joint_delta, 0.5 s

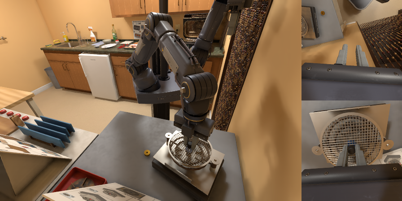R joints -29 59 -35 61 10 69 57, 605 -106 140, 0 0 -100, 80 61 0, 16. L joints -25 6 6 78 -19 105 66, 362 160 442, 0 0 -100, -61 79 0, 20. Torso joints 570. Base. Camera 884 -286 539, -82 15 -56, 22 97 -6

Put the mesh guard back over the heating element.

R504506502496501496500484 B500500500
